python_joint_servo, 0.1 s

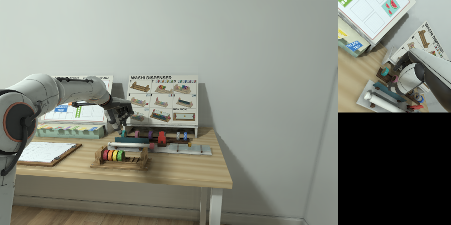R joints -12 16 79 -37 43 9, 790 101 870, 26 -17 -95, 97 7 25, 29, tips 21 31 177, 22 102 178, 9 62 105, -14 57 93, -31 56 84. Torso joints 171. Base. Camera -17 -298 1169, 95 18 -25, 18 -98 -1
arm.servo_j([-0.212, 0.279, 1.386, -0.646, 0.742, 0.157])
arm.gripper.move(0.029)
arm.move_thumb(0.021, 0.031, 0.177)
arm.move_index(0.022, 0.102, 0.178)
arm.move_middle(0.009, 0.062, 0.105)
arm.move_ring(-0.014, 0.057, 0.093)
arm.move_little(-0.031, 0.056, 0.084)
torso.move(0.171)
base.move(0.000, 0.000, 0.000)

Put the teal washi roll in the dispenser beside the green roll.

arm.servo_j([-0.223, 0.377, 1.269, -0.660, 0.745, 0.170])
arm.move_thumb(0.022, 0.031, 0.177)
arm.move_little(-0.030, 0.056, 0.084)
